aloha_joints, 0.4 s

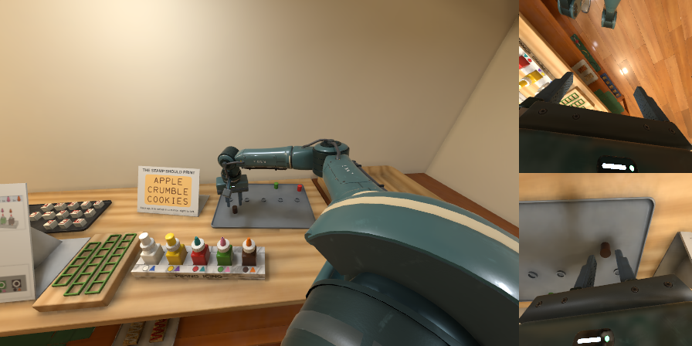R joints 80 59 -90 85 -99 79 -116, 515 -388 56, 8 -6 -99, 60 80 0, 35. L joints 115 48 -86 126 -62 98 -99, 316 156 280, 0 0 -100, 0 100 0, 110. Torso joints 384. Base. Head -48 31. Camera 90 -67 515, 57 -63 -52, -74 -67 0
[2.014, 0.833, -1.498, 2.196, -1.091, 1.712, -1.732, 1.00, 1.403, 1.037, -1.572, 1.479, -1.735, 1.374, -2.033, 0.32, 0.384, 0.000, 0.000, 0.000, -0.836, 0.550]

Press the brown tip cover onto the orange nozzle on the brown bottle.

[2.014, 0.833, -1.498, 2.196, -1.090, 1.712, -1.731, 1.00, 1.352, 1.028, -1.585, 1.465, -1.763, 1.306, -2.025, 0.32, 0.384, 0.000, 0.000, 0.000, -0.836, 0.550]
